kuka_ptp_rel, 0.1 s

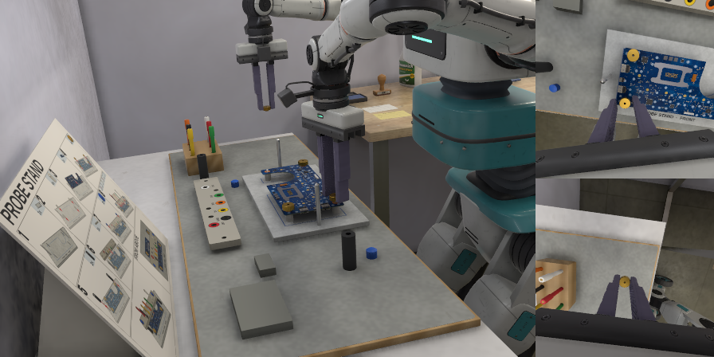R joints 94 75 -84 103 93 -99 -66, 421 -410 131, 1 0 -100, -100 -8 -1, 20. L joints 111 29 -114 121 -81 70 110, 351 96 66, 0 0 -100, 40 -92 0, 32. Torso joints 309. Base. Camera 550 1031 461, -7 -93 -35, -99 11 -9

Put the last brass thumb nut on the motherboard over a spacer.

R: PTP_REL {A1 -0.41, A2 -2.73, A3 0.50, A4 1.03, A5 0.31, A6 -0.08, A7 0.26}
R: GRIP(0.3)
